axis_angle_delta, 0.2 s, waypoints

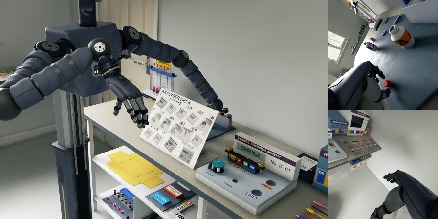R 487 -256 459, 0 0 -100, 100 0 0, 96, tips 15 -12 123, 21 106 124, 4 106 125, -13 107 122, -28 104 102. L 287 557 30, -12 -26 -96, 91 -41 0, 17, tips 15 -24 124, 15 -69 125, 6 -44 75, -10 -40 66, -21 -39 60. Base. Camera 1116 -1002 894, -52 76 -39, 82 57 3

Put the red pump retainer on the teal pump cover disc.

right position: 0.0 0.0 0.0; thumb: 0.0 0.0 0.0
left position: -0.1 0.1 -0.2; gripper: 1.3; thumb: 0.0 -0.3 0.0; index: 0.0 0.5 0.0; middle: 0.0 0.0 0.0; ring: 0.0 0.0 0.0; little: 0.0 0.0 0.0
base: 0.0 0.0 0.0
